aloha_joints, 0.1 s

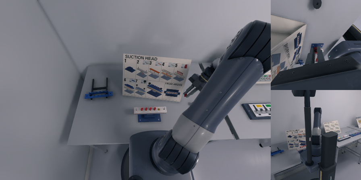R joints 38 43 88 15 80 20, 372 -174 146, -22 51 -83, -91 -41 -1, 11. Torso joints 590. Base. Head -2 56. Camera 12 150 744, 56 -2 -83, -3 -100 0
[0.671, 0.744, 1.535, 0.265, 1.399, 0.353, 0.10, 0.590, 0.000, 0.000, 0.000, -0.034, 0.978]

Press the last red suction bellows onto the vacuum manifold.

[0.544, 0.713, 1.590, 0.082, 1.424, 0.106, 0.00, 0.590, 0.000, 0.000, 0.001, -0.034, 0.978]
